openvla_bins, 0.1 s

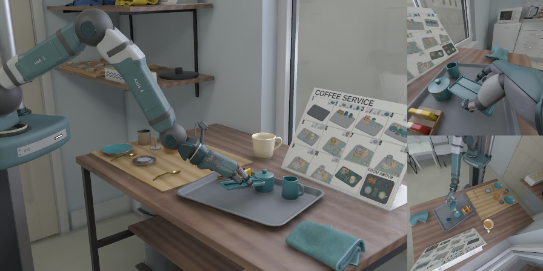R 106 130 1346, 53 56 64, 66 21 -72, 38, tips 16 11 124, 15 83 125, 6 45 63. Base. Camera 586, -2 -96 -29

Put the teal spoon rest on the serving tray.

128 137 130 128 129 129 60 128 128 128 128 128 128 128 128 128 128 128 128
